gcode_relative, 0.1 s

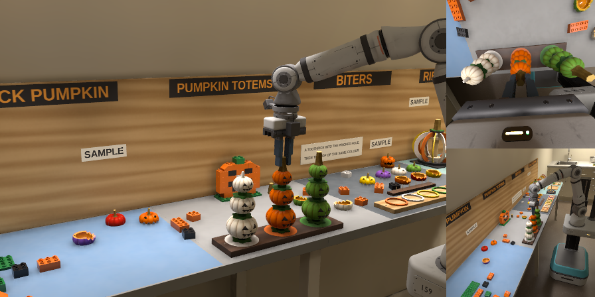R 342 -391 1018, 1 -1 -100, -100 2 -1, 19. Base. Camera 1152 578 1334, -52 -82 -22, -84 54 1

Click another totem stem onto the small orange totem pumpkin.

G91 G1 X0.1 Y0.0 Z-2.1 A0.0 B0.0 C0.0 S9.7
